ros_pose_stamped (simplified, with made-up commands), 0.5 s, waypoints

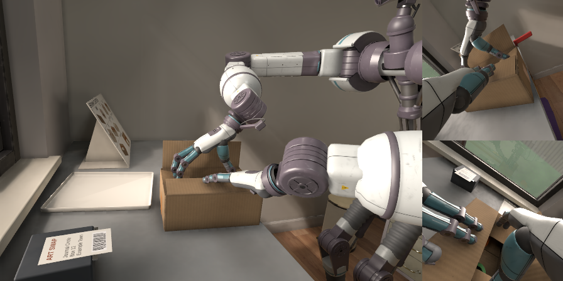R 734 -28 875, 1 -1 -100, 100 -8 1, 119, tips 21 -32 141, 29 145 142, 6 150 140. L 701 143 842, 8 -21 -97, -33 92 -23, 37, tips 73 -128 92, 38 -178 119, 6 -192 123. Base. Camera 971 653 1177, -32 -91 -25, -95 32 7
right_pose: {position: {x: 0.7337, y: -0.0276, z: 0.8754}, orientation: {x: 0.734, y: 0.680, z: 0.000, w: 0.007}}
right_gripper: {position: 0.1190}
right_thumb: {thumb_x: 0.0210, thumb_y: -0.0319, thumb_z: 0.1407}
right_index: {index_x: 0.0293, index_y: 0.1448, index_z: 0.1420}
right_middle: {middle_x: 0.0060, middle_y: 0.1504, middle_z: 0.1401}
left_pose: {position: {x: 0.7012, y: 0.1430, z: 0.8421}, orientation: {x: -0.168, y: 0.979, z: -0.112, w: 0.020}}
left_gripper: {position: 0.0367}
left_thumb: {thumb_x: 0.0728, thumb_y: -0.1277, thumb_z: 0.0920}
left_index: {index_x: 0.0377, index_y: -0.1776, index_z: 0.1189}
left_middle: {middle_x: 0.0062, middle_y: -0.1918, middle_z: 0.1229}
base: {forward: 0.0000, left: 0.0000, turn_left: 0.000}

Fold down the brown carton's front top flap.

right_pose: {position: {x: 0.7337, y: -0.0276, z: 0.8674}, orientation: {x: 0.734, y: 0.679, z: -0.001, w: 0.005}}
right_thumb: {thumb_x: 0.0215, thumb_y: -0.0294, thumb_z: 0.1421}
right_index: {index_x: 0.0294, index_y: 0.1447, index_z: 0.1421}
right_middle: {middle_x: 0.0061, middle_y: 0.1469, middle_z: 0.1417}
left_pose: {position: {x: 0.7012, y: 0.1430, z: 0.8261}, orientation: {x: -0.165, y: 0.981, z: -0.100, w: 0.016}}
left_gripper: {position: 0.0338}
left_thumb: {thumb_x: 0.0725, thumb_y: -0.1278, thumb_z: 0.0920}
left_index: {index_x: 0.0377, index_y: -0.1777, index_z: 0.1196}
left_middle: {middle_x: 0.0074, middle_y: -0.1877, middle_z: 0.1274}
base: {forward: -0.0002, left: 0.0000, turn_left: 0.000}
